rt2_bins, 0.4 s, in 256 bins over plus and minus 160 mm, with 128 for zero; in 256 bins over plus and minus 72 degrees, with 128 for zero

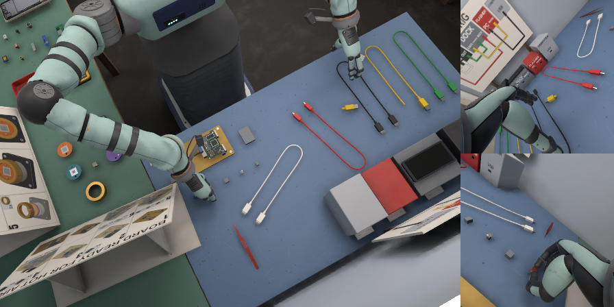R 605 -179 13, -5 17 -98, 100 0 -5, 2, tips 14 28 91, 15 48 92, 6 37 58. L 492 305 104, -1 0 -100, -100 0 1, 81, tips 13 10 103, 18 -89 104, 3 -90 105. Base. Camera 846 -132 1000, -29 5 -95, 46 88 -10

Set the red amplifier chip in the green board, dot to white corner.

0 127 128 144 128 128 113 253 128 128 128 128 128 128 128 128 128 128 128 128 128 128 128 0 128 128 128 128 128 128 128 128 128 128 128 128
